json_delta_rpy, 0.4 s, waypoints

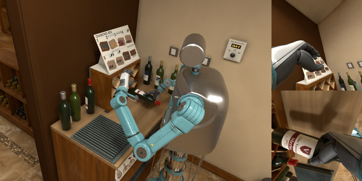R 309 -388 121, 85 46 -24, -19 -14 -97, 59, tips 15 10 126, 20 86 125, 4 82 125. L 377 -69 463, -21 -94 -27, -36 33 -87, 29, tips 15 -25 125, 21 -69 126, 4 -69 125. Base. Camera 171 1024 1053, 13 -84 -52, -97 -21 10

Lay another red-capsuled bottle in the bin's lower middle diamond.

{"right": {"position": {"x": 15.1, "y": -5.4, "z": -3.1}, "rotation": {"roll": -10.6, "pitch": -5.7, "yaw": 9.3}, "grip": 0.46, "thumb": {"thumb_x": -4.1, "thumb_y": 30.6, "thumb_z": -3.9}, "index": {"index_x": -0.2, "index_y": -31.3, "index_z": -5.0}, "middle": {"middle_x": 1.1, "middle_y": -16.5, "middle_z": -4.2}}, "left": {"position": {"x": -0.7, "y": 0.9, "z": 0.3}, "rotation": {"roll": -0.1, "pitch": 0.0, "yaw": 0.0}, "thumb": {"thumb_x": -0.1, "thumb_y": 0.0, "thumb_z": 0.0}, "index": {"index_x": -0.4, "index_y": -0.1, "index_z": 0.0}, "middle": {"middle_x": 0.0, "middle_y": -0.3, "middle_z": -0.3}}, "base": {"forward": 0.1, "left": 0.2, "turn_left": 0.0}}
